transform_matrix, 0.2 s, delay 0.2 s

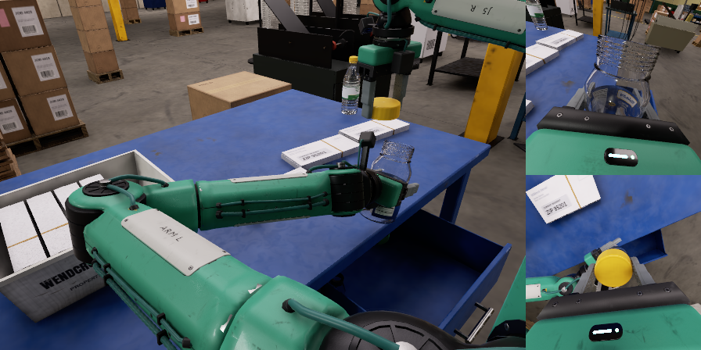R 637 146 1144, -1 0 -100, 51 -86 -1, 65. L 619 105 985, 71 -63 -33, -67 -75 -1, 77. Camera -37 312 1392, 85 10 -51, 9 -99 -5
right matrix: 0.859 0.512 -0.005 0.637 0.512 -0.859 0.005 0.146 -0.002 -0.007 -1.000 1.144; gripper: 0.065
left matrix: 0.242 -0.666 0.706 0.619 -0.226 -0.746 -0.626 0.105 0.943 -0.008 -0.332 0.985; gripper: 0.077

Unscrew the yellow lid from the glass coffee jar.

right gripper: 0.055
left matrix: 0.443 -0.678 0.587 0.579 -0.420 -0.735 -0.533 0.091 0.792 -0.010 -0.610 0.967; gripper: 0.067
